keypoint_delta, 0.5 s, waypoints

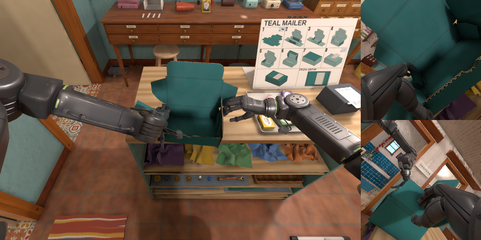R 171 450 393, -69 72 9, -71 -70 10, 29, tips 13 19 105, 17 60 105, 4 60 106, -10 60 102, -23 62 92. L -57 500 383, 2 99 15, -10 15 -98, 81, tips 12 27 92, 17 -107 92, 2 -114 88, -11 -105 93, -25 -101 75. Base. Head 0 50. Camera 1375, 0 77 64, 100 0 0

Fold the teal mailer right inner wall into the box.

R500501501504502499497496500t500501500i500499500m499500500l500500500 L500500508499498493499503493t500496503i500501501m501508506r500501501l501502502 B500500500
